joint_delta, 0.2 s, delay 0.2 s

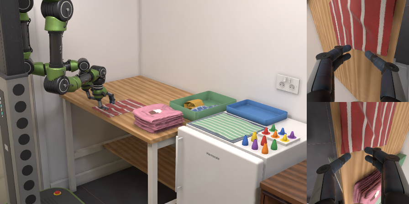R joints -22 -13 106 1 -97 12, 433 -94 75, 59 10 -80, 79 14 59, 33, tips 0 -26 145, 12 24 146, -12 24 147. L joints -23 -10 103 0 -93 13, 468 80 82, 65 -12 -75, -74 13 -66, 32, tips 0 25 146, 12 -24 146, -12 -24 147. Torso joints 746. Base. Camera -856 -2229 956, 57 75 -33, 80 -61 0

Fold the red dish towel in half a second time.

R491493510500511520499t500499501i500500500m500500500 L492459532506488519501t500500500i500500500m500500500
